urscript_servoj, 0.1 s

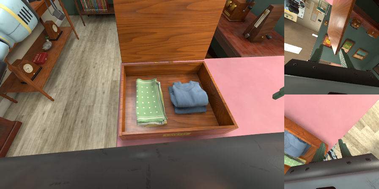R joints 137 99 -101 122 -87 100 -117, 330 -492 203, 1 1 -100, -64 -77 -1, 42. L joints 108 20 -48 39 136 -74 122, 707 114 412, 13 -99 -3, 96 14 -24, 50. Torso joints 416. Base. Head -5 57. Camera 179 -6 529, 54 -5 -84, -9 -100 0
servoj([2.3948, 1.7353, -1.7608, 2.1292, -1.5199, 1.7461, -2.0411]) # right
rq_move(157) # right
servoj([1.8850, 0.3539, -0.8339, 0.6725, 2.3764, -1.2899, 2.1363]) # left
rq_move(138) # left
set_torso([0.416])
set_base([0.000, 0.000, 0.0000])
set_head([-0.0858, 0.9953])

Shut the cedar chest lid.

servoj([1.8788, 0.3667, -0.8569, 0.7468, 2.3237, -1.1571, 2.1994]) # left
